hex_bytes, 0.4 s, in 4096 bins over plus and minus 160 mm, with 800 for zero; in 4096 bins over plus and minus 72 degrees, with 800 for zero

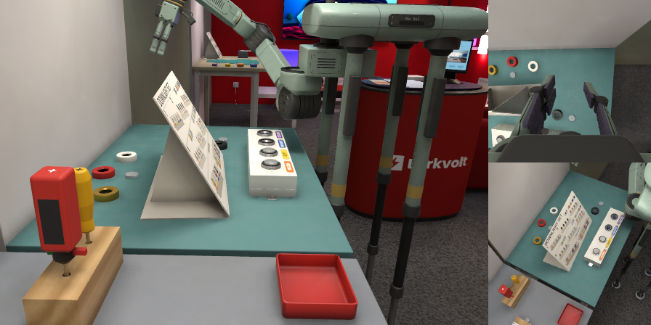R -283 104 1393, -31 94 -14, -2 15 99, 50. Base. Camera 413, 1 34 94, 100 -3 0

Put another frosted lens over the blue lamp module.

81465995D7DE7B380194A800800800
